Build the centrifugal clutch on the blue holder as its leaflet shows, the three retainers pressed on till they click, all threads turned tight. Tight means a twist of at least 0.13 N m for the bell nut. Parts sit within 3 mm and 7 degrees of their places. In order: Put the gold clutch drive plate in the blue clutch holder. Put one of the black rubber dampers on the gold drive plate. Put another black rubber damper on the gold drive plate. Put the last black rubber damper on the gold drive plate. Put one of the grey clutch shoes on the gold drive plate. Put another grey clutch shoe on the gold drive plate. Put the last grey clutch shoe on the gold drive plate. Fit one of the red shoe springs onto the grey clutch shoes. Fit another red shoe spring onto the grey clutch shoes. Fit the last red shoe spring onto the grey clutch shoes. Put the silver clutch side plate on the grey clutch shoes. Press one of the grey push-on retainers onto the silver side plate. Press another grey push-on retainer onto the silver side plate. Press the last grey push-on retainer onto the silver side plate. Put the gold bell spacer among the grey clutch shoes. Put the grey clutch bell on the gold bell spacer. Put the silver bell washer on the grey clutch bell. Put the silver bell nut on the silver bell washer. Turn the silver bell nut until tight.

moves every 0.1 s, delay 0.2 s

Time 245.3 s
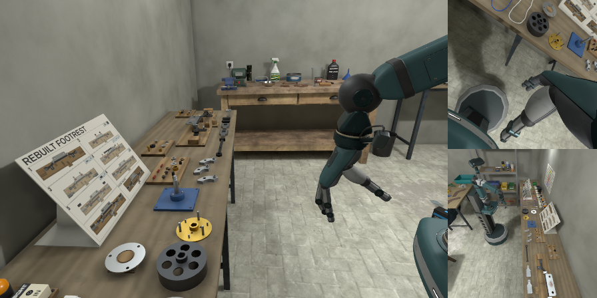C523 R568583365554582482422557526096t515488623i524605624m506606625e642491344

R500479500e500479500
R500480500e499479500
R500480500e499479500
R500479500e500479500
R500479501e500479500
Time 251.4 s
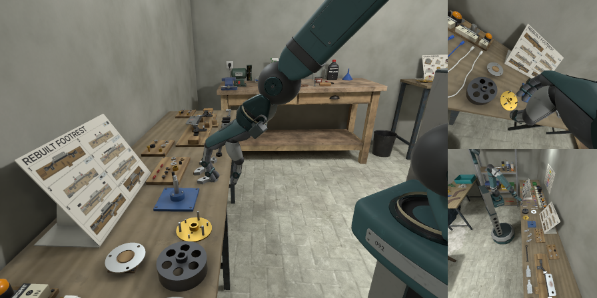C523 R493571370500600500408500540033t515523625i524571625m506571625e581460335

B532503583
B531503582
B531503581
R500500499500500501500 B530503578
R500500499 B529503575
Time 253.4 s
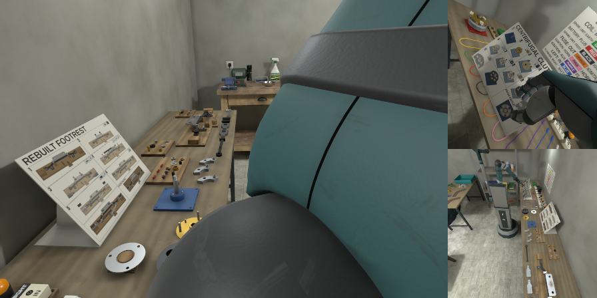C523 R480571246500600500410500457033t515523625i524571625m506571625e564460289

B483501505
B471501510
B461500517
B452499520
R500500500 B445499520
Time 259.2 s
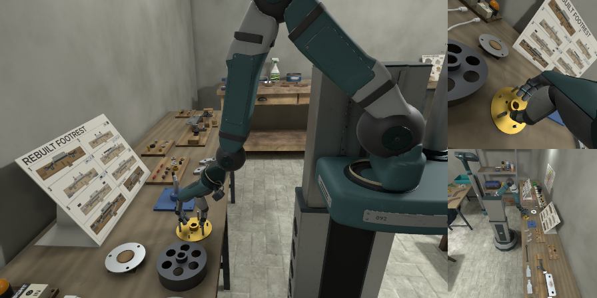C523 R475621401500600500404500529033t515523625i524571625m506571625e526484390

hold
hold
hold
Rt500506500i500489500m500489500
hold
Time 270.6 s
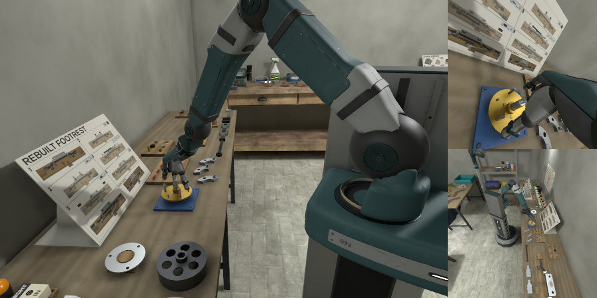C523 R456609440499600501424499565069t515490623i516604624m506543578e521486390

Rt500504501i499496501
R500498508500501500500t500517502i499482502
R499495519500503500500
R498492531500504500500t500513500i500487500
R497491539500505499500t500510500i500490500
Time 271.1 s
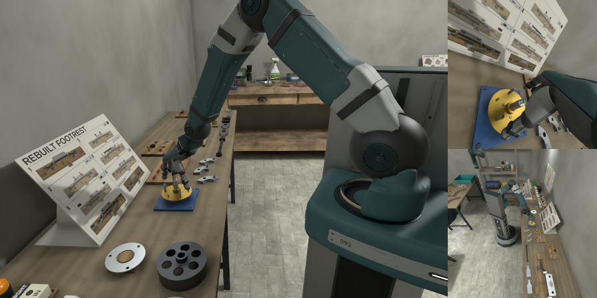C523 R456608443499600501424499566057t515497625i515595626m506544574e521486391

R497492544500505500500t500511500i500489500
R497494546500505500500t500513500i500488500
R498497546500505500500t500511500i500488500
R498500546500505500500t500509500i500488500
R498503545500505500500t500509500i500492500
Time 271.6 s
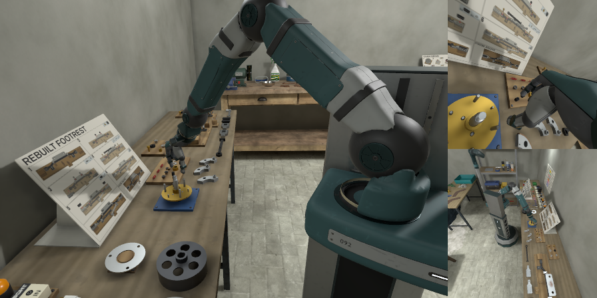C523 R454605464500600500431500572030t515515625i515577625m506544574e521494400

R498504546501505500500t500509500i500494500
R498505541501504501500t501505499i501492499
R499505533501503500500t500501500i500498500
R499504524501502500500t501507498i501492498
R499502516t499500500i500501500
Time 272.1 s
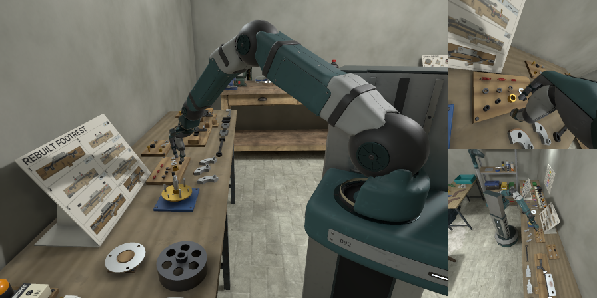C523 R452607487500600499437501578012t515527624i516564625m506544574e520508410

R500501509t500501500
Ri499504501
hold
hold
hold
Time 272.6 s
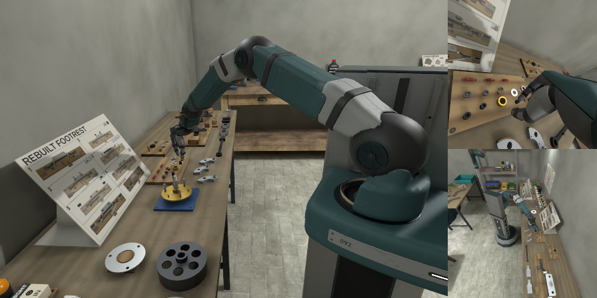C523 R451607493500600500438500578010t515528624i516564625m506544574e520511412

R496498487500499500500
R492497473500497500500
R489494460500495500500
R488494452500494500500
R486494448500493500500
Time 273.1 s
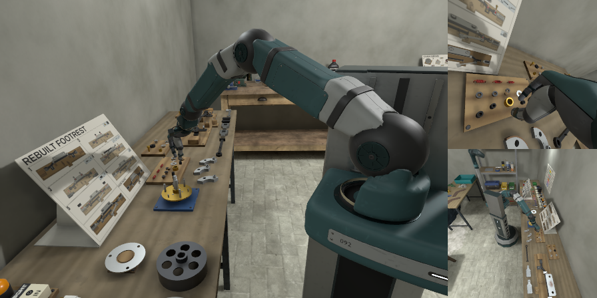C523 R449606483500600500435500576011t515528624i515564625m506544574e519505408

R485494448500492500500
R485493448499492499500
R485493447499492499500
R485493447499492500500
R485494447500492500500
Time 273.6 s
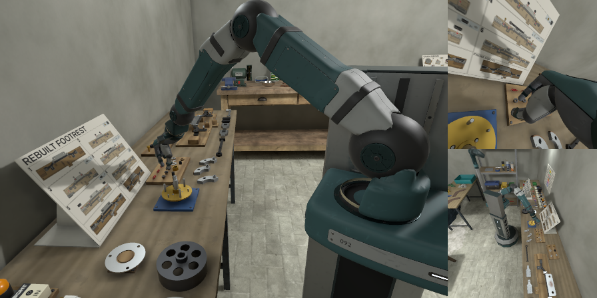C523 R442603456500600500424500566011t515528624i515564625m506544574e517493395

R485494448500491500500
R485494448499491500500
R485494447499491500500
R485493446499490500500
R485493447500490500500
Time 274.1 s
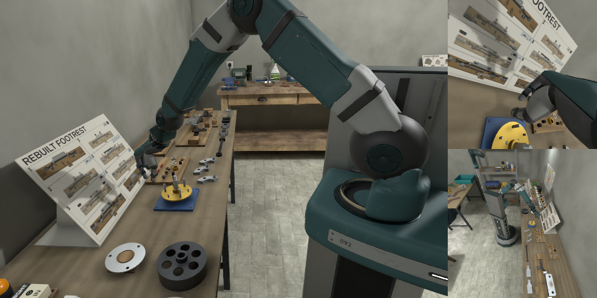C523 R435599428500600500415500552011t515528624i515564625m506544574e516486383

R485494447499490500500
R485494446499490500500
R485494446499490500500
R485493447500490500500
R485493447500490500500
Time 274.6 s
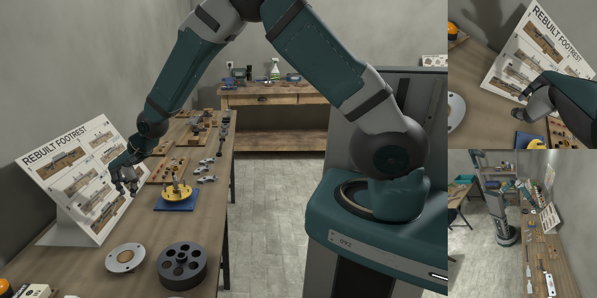C523 R428596400500600500407500536011t515528624i515564625m506544574e515482371

R485494446500490500500
R485494446499490500500
R486493446500490500500
R486493447500490500500
R488495454500491500500
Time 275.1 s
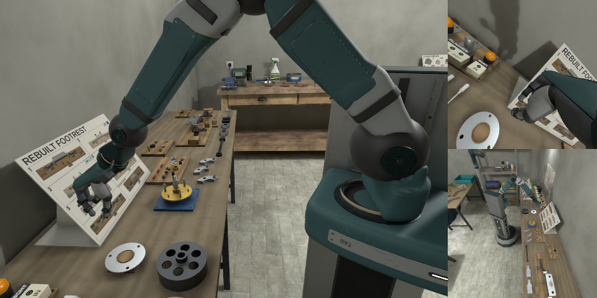C523 R421592373500600500401500517011t515528624i515564625m506544574e514480360

R490496462500493500500
R493497473499496500500
R496498482499497500500
R498499490
hold
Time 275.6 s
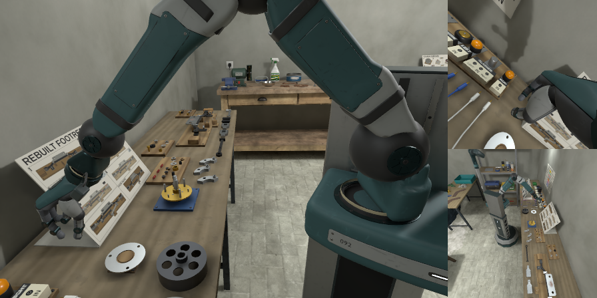C523 R416590356500600500400500506011t515528624i515564625m506544574e512481354

hold
hold
B498500503
B491500512
B482500525
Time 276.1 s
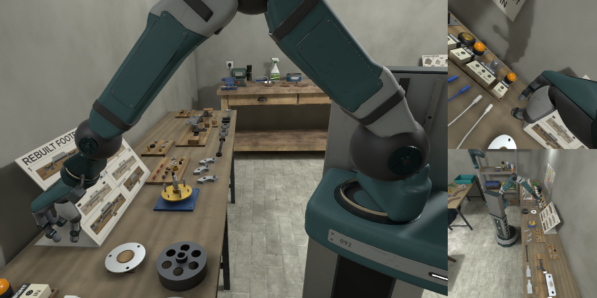C523 R416590354500600500400500505011t515528624i515564625m506544574e512481353

B472499539
R501499500 B464498551
B457498560
B451497566
B447497572
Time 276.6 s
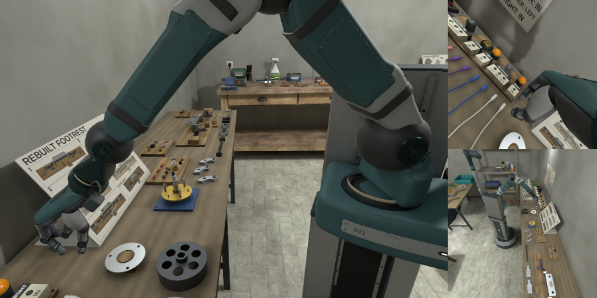C523 R427590343500600500401500490011t515528624i515564625m506544574e522481357

R501499500 B446496575
B446496575
B447496572
B450497567
B455497560
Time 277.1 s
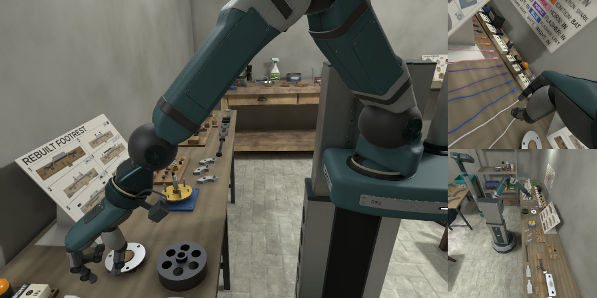C523 R449590330500600500406500465011t515528624i515564625m506544574e536481366

R499501499 B462498552
B470498541
R499500500 B479499528
B489499514
R499501500 B495499504
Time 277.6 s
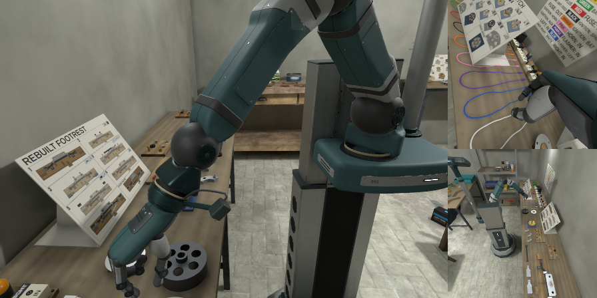C523 R468590324500600500415500447011t515528624i515564625m506544574e547481379

B494500501
B487500500
B479500500
B472500499
B465500497
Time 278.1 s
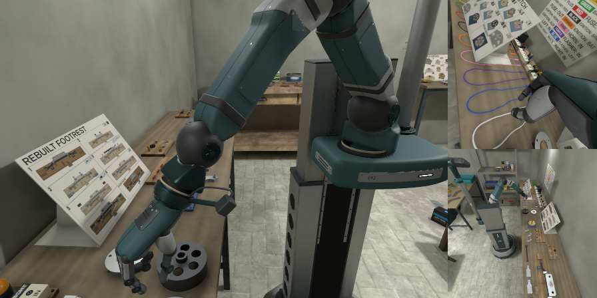C523 R468590329500600500416500446011t515528624i515564625m506544574e547481385

B459500497
B452500497
B447500497
B442500497
B438500498
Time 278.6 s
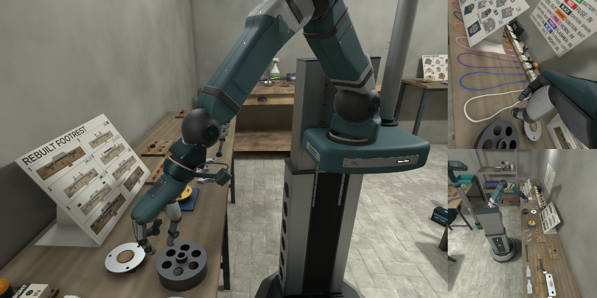C523 R467590353500600500416500446011t515528624i515564625m506544574e546481408

B435500498
B431500498
B429500497
B428500497
B427500497
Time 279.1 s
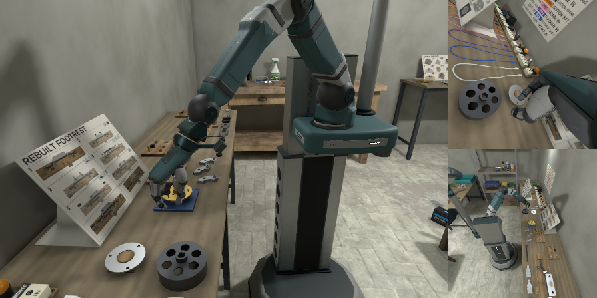C523 R465590390500600500415500447011t515528624i515564625m506544574e544481444

B427500498
B428500498
B430500497
B432500497
B435500498
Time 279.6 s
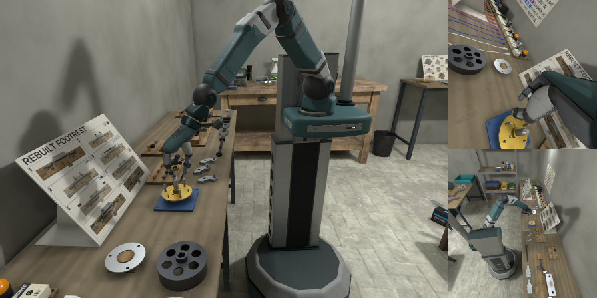C523 R463590430500600500415500448011t515528624i515564625m506544574e543481483

B439500498
B444500498
B449500498
B454500498
B460500498
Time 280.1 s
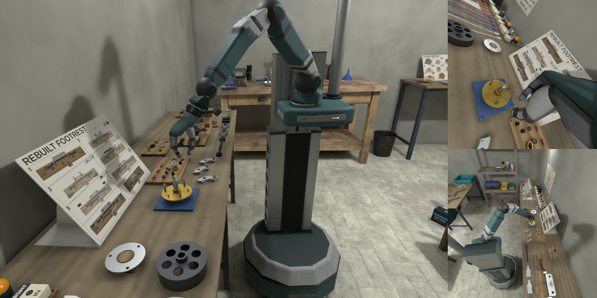C523 R462590462500600500414500448011t515528624i515564625m506544574e542481515

B466500499
B474500499
B481500499
B488500500
hold
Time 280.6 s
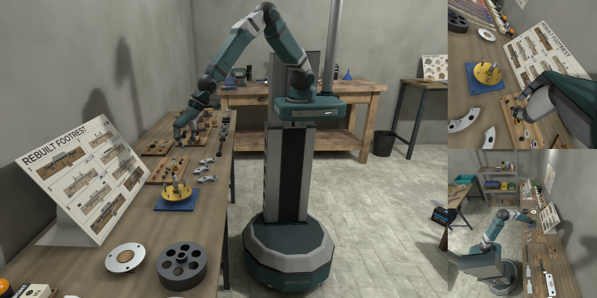C523 R461590480500600500414500449011t515528624i515564625m506544574e542481532

hold
hold
hold
hold
hold
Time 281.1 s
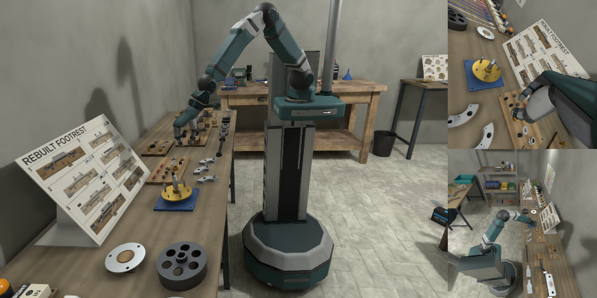C523 R461590481500600500414500449011t515528624i515564625m506544574e542481534

hold
R495508497
R490517494
R485525491
R482530490
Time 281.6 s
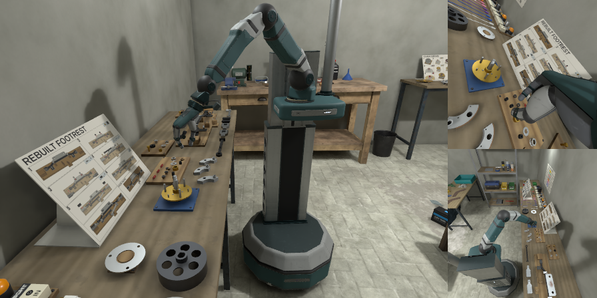C523 R460594480500600500414500449011t515528624i515564625m506544574e539484532

R482532490
R481531490
R484527491
R487522493
R491515495
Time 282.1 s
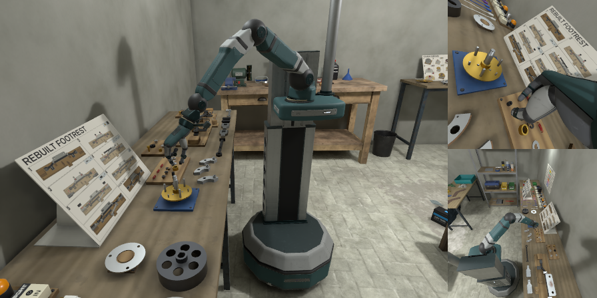C523 R450610474501600500414501449011t515528624i515564625m506544574e529498526

R494509497
R497504499
R500502500500500500500
R500500500
hold
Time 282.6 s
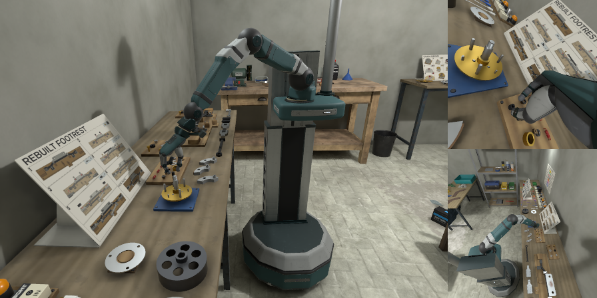C523 R447615472500600500414500449011t515528624i515564625m506544574e526503524

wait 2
R500503499
R500508498
R500511499
R501511500
R501509500
R500506500
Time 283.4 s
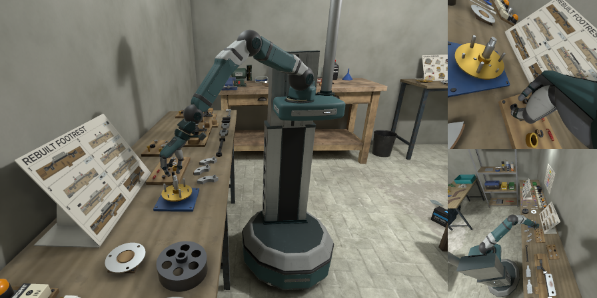C523 R447618472500600500414500449011t515528624i515564625m506544574e525506523

R500504500
hold
hold
hold
Rt500505500i500495500
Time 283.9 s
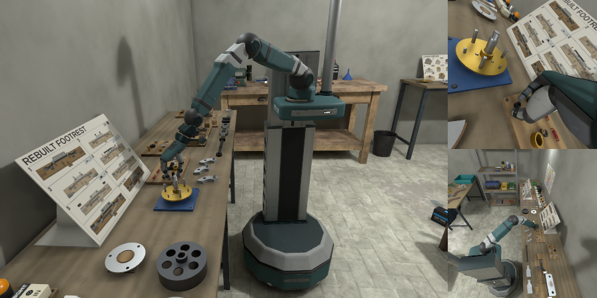C523 R447620472500600500414500449011t515528624i515564625m506544574e525507523

hold
Rt500505500i501495500
Rt500504500i501494500
Rt500504500i501495500
Rt500504500i500496500
Rt500503499i500496498
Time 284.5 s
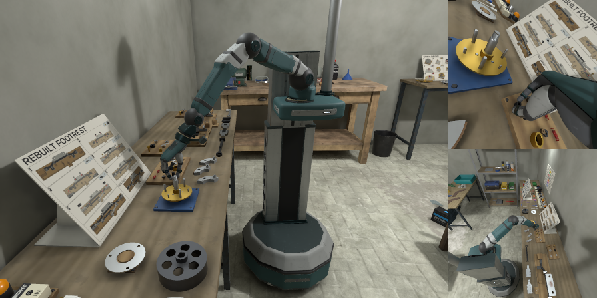C523 R447620472500600500414500449002t515534624i516558626m506544574e525507523

Rt501507498i501493497m500500497
R500500500t501509497i502491496
Rm500500497
Rt501510497i501491497m500500497
Rm500500497
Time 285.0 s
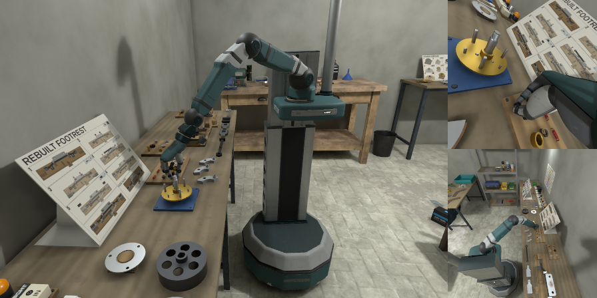C523 R447620472500600500414500449000t515535624i517556625m506544572e525507523

Rm500500497
hold
Rm500500497
R502493497500499500500
R504482493500498500500
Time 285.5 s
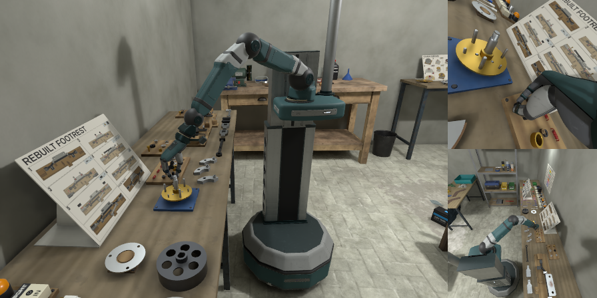C523 R447620472500600500414500449000t515535624i516556625m506544568e525507523

R507470488500497500500m500500497
R509460482500497500500
R513457476500496500500
R516460471500494500500
R519470465500493500500
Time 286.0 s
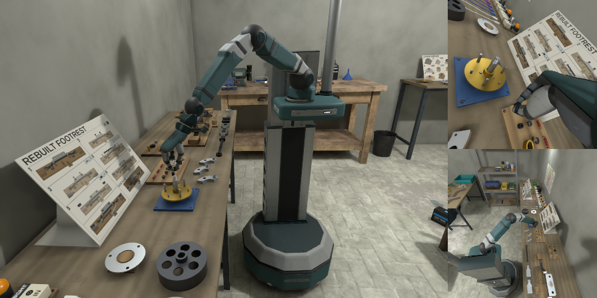C523 R452604464500600500417500444000t515535624i516556625m506545564e531498523

R522482459500493500500
R523498457500492499500
R522514459500493500500
R517526469500495500500
R510531483500497500500
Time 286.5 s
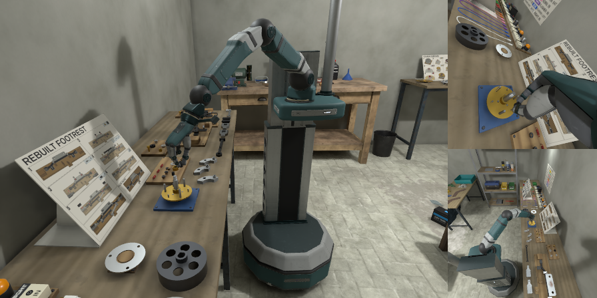C523 R463598444500600500425500433000t515535624i516556625m506545564e537498515

R504528493
R503521497
R502512499
R501505500
hold
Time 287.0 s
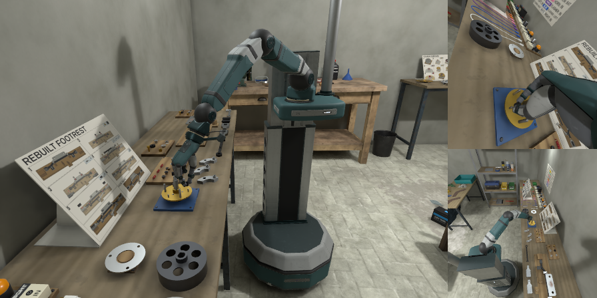C523 R465611440500600500427500431000t515535624i516556625m506545564e535505511

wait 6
R501501499
R501502499
R501504499
R500505500
R500506500
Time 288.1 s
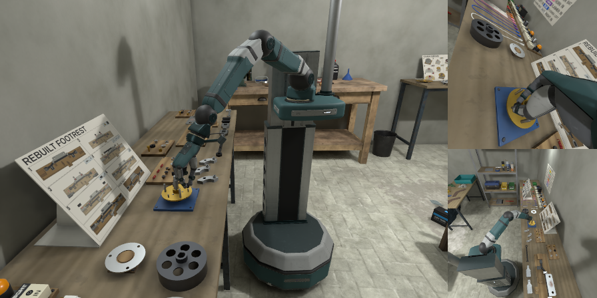C523 R466611439500600500427500431000t515535624i516556625m506545564e535506510

R500506500
R501506500
R500505500
R500503500
R500501500
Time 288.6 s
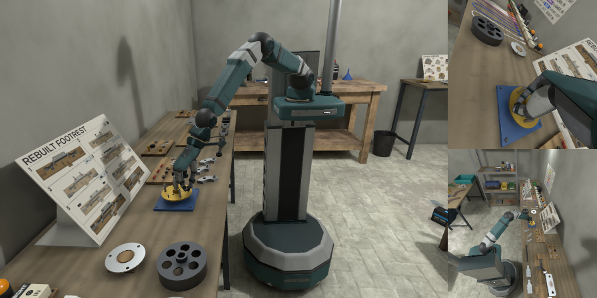C523 R466615439500600500427500431000t515535624i516556625m506545564e534508510

hold
hold
Rt501505499i501496499
Rt500501500i500499500
Rt500498500i500502500
Rt500496500i499504500
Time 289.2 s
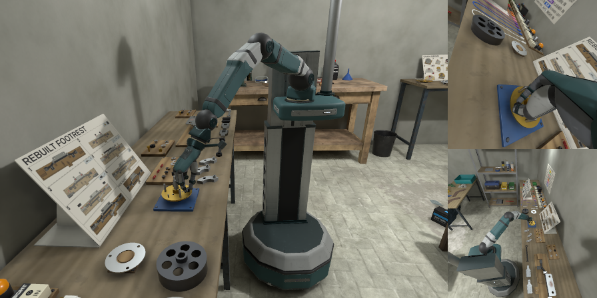C523 R466615439500600500427500431001t515535624i516557625m506545564e534508510

Rt500495500i499505500
hold
Rt500498500m500500502
Ri500502500m500499507
hold
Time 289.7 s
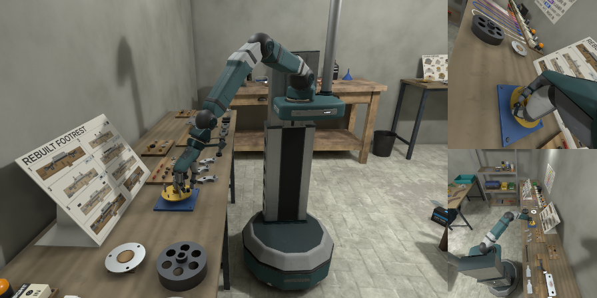C523 R466615439500600500427500431009t515529625i515562626m506545564e534508510

Rm500500503
Rm500500502
Rm500500502
hold
Rm500500502
Rm500500502
R500494500i500501500m500500502
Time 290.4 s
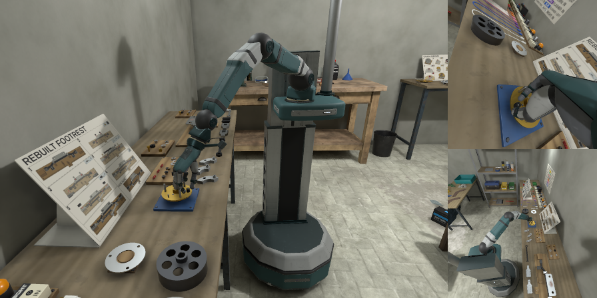C523 R466615439500600500427500431009t515529625i515564626m506543572e534508510

R500481500m500500502
R500468503
R498459509500501500500
R495462520500503500500
R491475536500505500500
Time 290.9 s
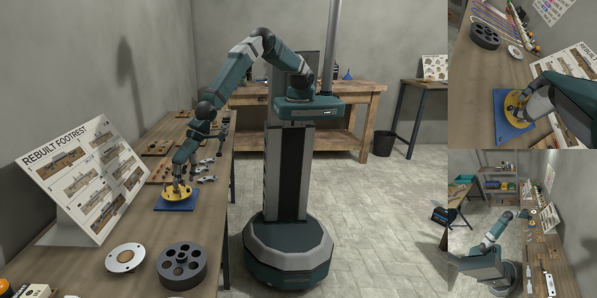C523 R465603441500600500427500432009t515529625i515565626m506543574e537500513

R488489547500507500500
R487496552500508499500
R487500552500509499500
R487500553500509500500
R486500553501509500500
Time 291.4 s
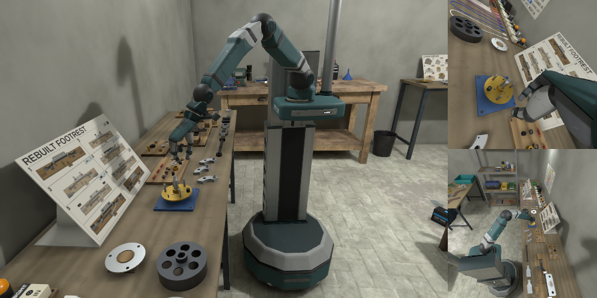C523 R459596464500600499418500442009t515529625i515565626m506543574e537489525

R486500554501509500500
R486501554501509500500
R486501554500510500500
R487508550500509500500
R489522543501508500500
